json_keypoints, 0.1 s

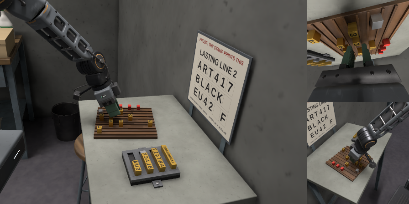R 462 279 914, 40 3 -92, -6 100 1, 23. Camera 512 -533 1369, 9 89 -45, 99 -6 8
{"arm": {"points": [414.7, 275.8, 1023.6, 463.6, 258.0, 913.4, 461.2, 300.8, 913.7]}}

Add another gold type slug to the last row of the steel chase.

{"arm": {"points": [414.0, 276.5, 1014.5, 462.9, 258.7, 904.3, 460.4, 301.5, 904.6]}}
